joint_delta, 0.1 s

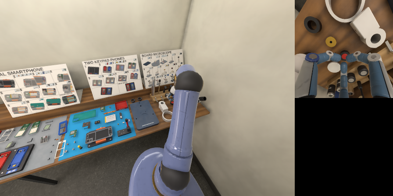R joints 30 34 -4 84 4 63 -52, 496 -270 66, -1 3 -100, 95 31 0, 14, tips 0 -17 132, 12 7 131, -12 7 131. Torso joints 382. Base. Camera 18 124 648, 69 -23 -69, -32 -95 0

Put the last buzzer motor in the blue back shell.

R508500512503487490444502t500500501i502501501m498501501 B500500500
